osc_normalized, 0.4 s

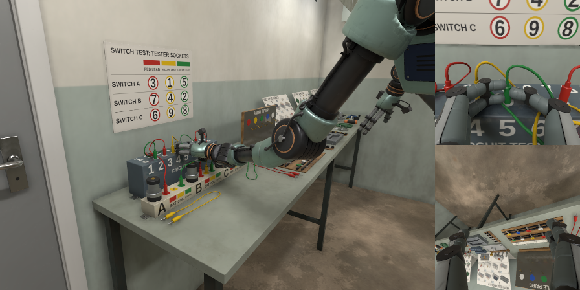R 427 -294 223, 42 -15 -89, -6 98 -19, 126, tips 0 -75 146, 12 74 147, -12 74 147. L 712 443 145, 87 50 -1, 50 -86 -4, 4, tips 0 11 129, 12 -10 131, -12 -10 130. Base. Camera -226 696 420, 88 -39 -28, -40 -91 1

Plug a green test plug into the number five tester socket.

[0.000, 0.000, 0.000, 0.000, 0.000, 0.000, -1.00, 0.000, 0.000, 0.000, 0.000, 0.000, 0.000, 0.000, 0.000, 0.000, 0.000, 0.000, 0.000, 0.000, 0.000, 0.000, 0.74, 0.000, 0.075, 0.032, 0.000, -0.073, 0.020, 0.000, -0.072, 0.025, 0.000, 0.000, 0.000]
